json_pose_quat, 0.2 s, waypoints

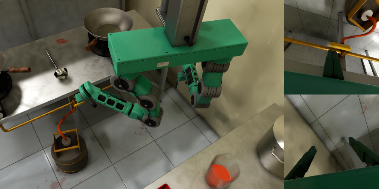R 346 -323 386, 0 0 -100, 0 100 0, 104. L 221 447 595, 45 14 -88, -30 95 0, 0. Base. Camera -776 442 1886, 58 -22 -78, -28 -96 7
{"right": {"position": [0.346, -0.323, 0.386], "rotation": [0.000, 0.000, 1.000, 0.000], "gripper": 0.104}, "left": {"position": [0.221, 0.447, 0.595], "rotation": [0.238, -0.146, 0.959, 0.036], "gripper": 0.000}, "base": [0.000, 0.000, 0.000]}

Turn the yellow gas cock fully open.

{"left": {"position": [0.231, 0.456, 0.579]}}
